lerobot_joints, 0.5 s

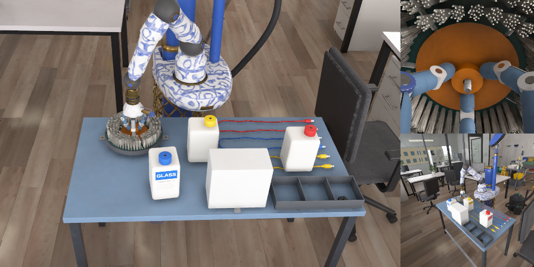R joints 35 39 -27 132 53 20 -37, 226 -287 52, -1 0 -100, 33 -94 0, 34, tips 0 -24 147, 21 12 146, -22 13 147. Torso joints 528. Base. Camera 1729 -468 1272, -74 24 -63, 26 96 6
{"j1.pos": 35.5, "j2.pos": 38.9, "j3.pos": -26.8, "j4.pos": 131.8, "j5.pos": 52.8, "j6.pos": 20.4, "j7.pos": -37.2, "grip.pos": 24, "thumb_x.pos": 0.0, "thumb_y.pos": -24.2, "thumb_z.pos": 146.9, "index_x.pos": 21.4, "index_y.pos": 12.3, "index_z.pos": 146.5, "middle_x.pos": -22.2, "middle_y.pos": 12.8, "middle_z.pos": 146.9, "t1.pos": 527.7, "forward.pos": 0.0, "left.pos": 0.0, "turn_left.pos": 0.0}

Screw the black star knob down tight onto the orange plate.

{"j1.pos": 24.5, "j2.pos": 30.8, "j3.pos": -39.6, "j4.pos": 132.7, "j5.pos": 40.9, "j6.pos": 29.3, "j7.pos": -26.3, "grip.pos": 35, "thumb_x.pos": 0.0, "thumb_y.pos": -33.0, "thumb_z.pos": 146.9, "index_x.pos": 28.0, "index_y.pos": 16.1, "index_z.pos": 146.5, "middle_x.pos": -28.8, "middle_y.pos": 17.0, "middle_z.pos": 146.9, "t1.pos": 527.7, "forward.pos": 0.0, "left.pos": 0.1, "turn_left.pos": 0.0}
